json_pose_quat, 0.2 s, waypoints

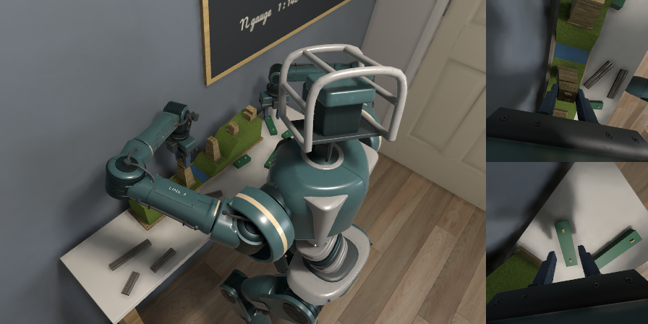R 436 -363 57, 0 0 -100, -57 -82 -1, 42. L 462 92 133, 0 0 -100, -100 0 0, 33. Base. Camera -199 566 1034, 42 -51 -75, -74 -67 3
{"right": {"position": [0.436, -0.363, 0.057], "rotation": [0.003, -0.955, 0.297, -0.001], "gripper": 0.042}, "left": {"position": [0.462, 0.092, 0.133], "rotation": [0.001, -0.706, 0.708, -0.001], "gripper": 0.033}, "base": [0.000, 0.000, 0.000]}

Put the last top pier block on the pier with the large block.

{"left": {"position": [0.462, 0.092, 0.127], "gripper": 0.000}}
